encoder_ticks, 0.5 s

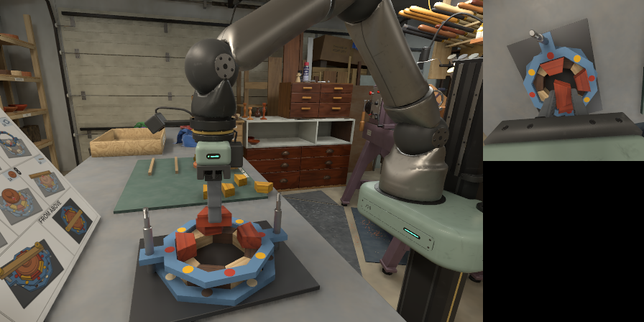R joints -2 35 17 88 -11 59 30, 592 131 101, 0 0 -100, -14 -99 0, 29. Torso joints 521. Base. Camera 646 517 293, -24 -93 -27, -97 24 1
2031,2446,2243,3052,1919,2714,2388,29,521,0,0,2048

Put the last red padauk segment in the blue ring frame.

1974,2485,2267,3033,1888,2701,2346,18,521,0,0,2048
